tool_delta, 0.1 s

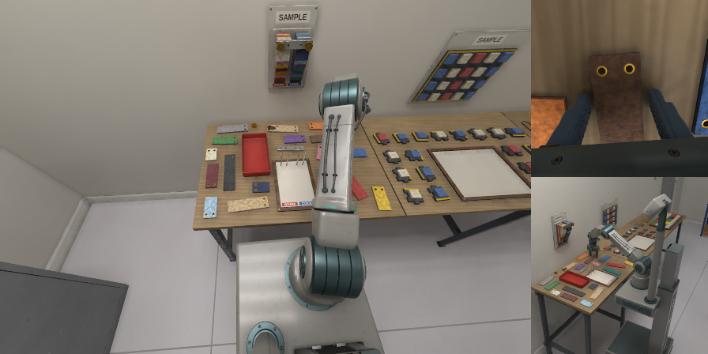R 361 681 703, 10 100 1, 12 0 -99, 60. Base. Head -5 56. Camera 695, 0 83 56, 100 0 0

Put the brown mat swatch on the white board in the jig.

R500500500500500500460 B500500500
